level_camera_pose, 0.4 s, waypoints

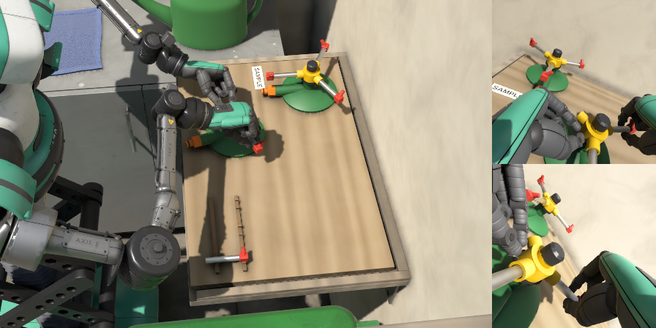R 23 1104 897, 46 87 -14, 83 -37 42, 1, tips 15 35 124, 16 57 126, 7 45 63, -10 43 56, -22 42 51. L -32 1103 997, 44 49 -75, -86 0 -50, 0, tips 15 -38 124, 16 -56 125, 6 -43 74, -10 -40 66, -21 -39 60. Base. Camera 1191, 1 80 60, 100 -1 0
R506776474546587486583463542001t500500500i500500500m500500500r500500500l500500500 L492776499544549425414500450000t500500500i500500500m500500500r500500500l500500500 B500500500

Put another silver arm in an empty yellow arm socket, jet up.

R506776474546587486583463542005t500497500i499503500r500499500l501499501
